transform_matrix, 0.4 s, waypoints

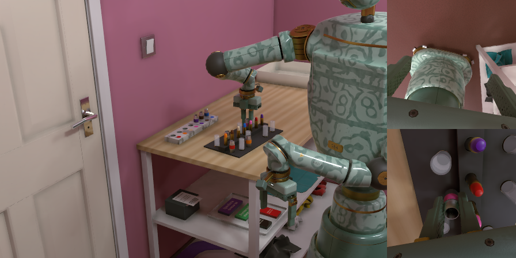R 35 -577 48, 0 0 -100, -43 90 1, 20. L 385 -5 17, 0 0 -100, 0 -100 0, 110. Base. Camera 1239 897 801, -49 -78 -38, -84 55 -4
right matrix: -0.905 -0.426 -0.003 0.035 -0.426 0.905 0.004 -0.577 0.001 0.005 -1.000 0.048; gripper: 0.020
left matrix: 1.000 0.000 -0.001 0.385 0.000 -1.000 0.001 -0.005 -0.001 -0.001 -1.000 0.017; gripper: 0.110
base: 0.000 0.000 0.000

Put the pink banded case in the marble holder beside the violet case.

right matrix: -0.905 -0.426 -0.002 0.059 -0.426 0.905 0.006 -0.599 -0.001 0.006 -1.000 0.108; gripper: 0.000
left matrix: 1.000 0.000 0.000 0.385 0.000 -1.000 0.000 -0.005 0.000 0.000 -1.000 0.017
